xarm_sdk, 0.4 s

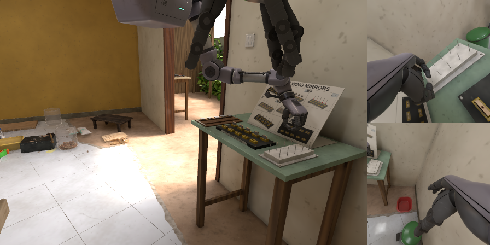R 454 -448 374, -8 16 -98, 93 37 -1, 96, tips 15 -12 123, 26 105 124, 5 106 125, -16 106 122, -40 102 103. L 521 266 70, 3 -1 -100, -75 66 -3, 3, tips 16 -33 109, 22 -59 109, 5 -43 74, -11 -40 66, -27 -38 59. Base. Camera 540 -743 384, -46 83 -30, 87 49 1
right.set_servo_cartesian([454.5, -447.9, 374.4, -179.3, -10.3, 111.7])
right.set_gripper_position(850)
right.move_thumb(15.0, -12.1, 123.1)
right.move_index(25.9, 105.4, 124.4)
right.move_middle(5.0, 106.3, 125.3)
right.move_ring(-16.1, 106.2, 121.7)
right.move_little(-39.7, 102.0, 103.2)
left.set_servo_cartesian([520.7, 265.7, 69.9, -178.3, 0.4, -131.6])
left.set_gripper_position(25)
left.move_thumb(15.5, -33.4, 108.9)
left.move_index(22.0, -59.4, 109.5)
left.move_middle(5.0, -43.1, 73.7)
left.move_ring(-11.3, -39.9, 66.2)
left.move_little(-27.0, -37.6, 59.2)
base.move(0.0, 0.0, 0.0)

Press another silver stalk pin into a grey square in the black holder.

right.set_servo_cartesian([454.3, -447.7, 374.3, -179.3, -10.4, 111.7])
left.set_servo_cartesian([597.7, 228.5, 53.0, -179.7, 0.2, -131.6])
left.set_gripper_position(26)
left.move_thumb(15.6, -33.5, 108.9)
left.move_index(22.6, -59.4, 109.5)
left.move_middle(5.0, -43.1, 73.8)
left.move_ring(-11.5, -39.6, 65.7)
left.move_little(-27.4, -37.9, 59.5)
base.move(-0.1, 0.1, 0.0)
